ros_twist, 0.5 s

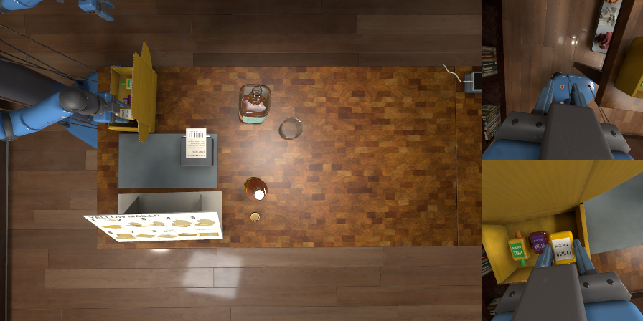R 419 -152 108, 30 -1 -95, -3 -100 0, 43. L 359 219 122, 20 -1 -98, 0 -100 1, 35. Base. Camera 845 -337 1175, 1 2 -100, 100 2 1

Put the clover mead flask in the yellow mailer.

right_twist: {linear: {x: 0.001, y: 0.001, z: -0.115}, angular: {x: 0.00, y: 0.00, z: 0.00}}
right_gripper: {position: 0.033}
left_twist: {linear: {x: 0.000, y: 0.000, z: 0.000}, angular: {x: 0.00, y: 0.00, z: 0.00}}
left_gripper: {position: 0.035}
cmd_vel: {linear: {x: 0.000, y: 0.000}, angular: {z: 0.000}}
